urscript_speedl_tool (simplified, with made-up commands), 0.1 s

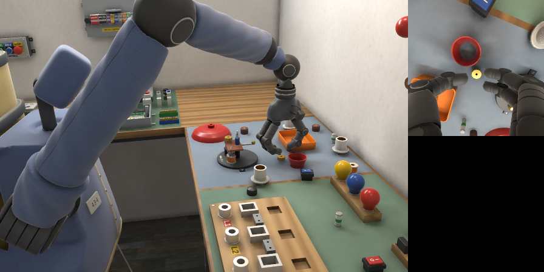R 224 536 1088, -1 100 -1, -93 -1 -37, 29, tips 0 -27 158, 15 24 159, -15 25 160. Base. Camera 571, -2 40 92, 100 4 0

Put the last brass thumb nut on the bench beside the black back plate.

speedl(in_tool([-0.021, 0.027, -0.203, 0.00, 0.00, 0.00]), a=5)
rq_move(205)
set_thumb([0.000, 0.000, 0.000])
set_index([0.000, 0.000, 0.000])
set_middle([0.000, 0.000, 0.000])
set_base([0.000, 0.000, 0.00])
